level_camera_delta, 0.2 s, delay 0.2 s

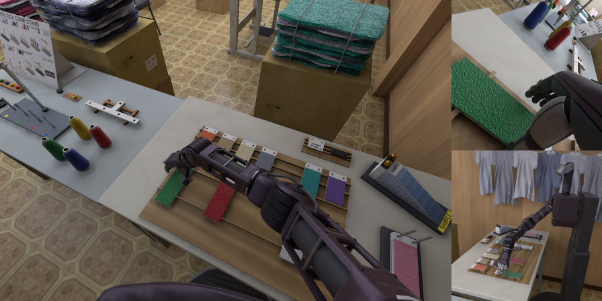R -161 623 346, 0 100 0, -90 1 43, 77, tips 13 -5 105, 17 84 106, 3 84 106, -11 84 102, -24 84 88. Base. Head 15 54. Camera 1438, 0 81 58, 100 0 0

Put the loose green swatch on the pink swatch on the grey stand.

R499501502500501500501t500499500r500500500l500500500 B500500500
